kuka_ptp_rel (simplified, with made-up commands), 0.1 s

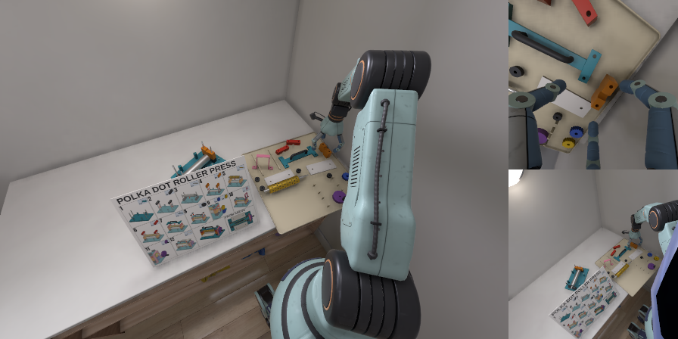R joints 39 48 80 6 48 52, 448 -376 75, 0 0 -100, -7 -100 0, 89, tips 0 -53 146, 45 26 146, -45 26 146. Torso joints 290. Base. Head -26 54. Camera 37 178 732, 52 -25 -81, -44 -90 0

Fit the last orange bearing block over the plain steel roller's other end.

PTP_REL {A1 -0.09, A2 0.93, A3 -0.14, A4 0.07, A5 -0.79, A6 -0.01}
GRIP(85.2)
SET_thumb({thumb_x 0.0, thumb_y -2.1, thumb_z 0.0})
SET_index({index_x 4.4, index_y 1.9, index_z 0.0})
SET_middle({middle_x -3.4, middle_y 1.9, middle_z 0.0})
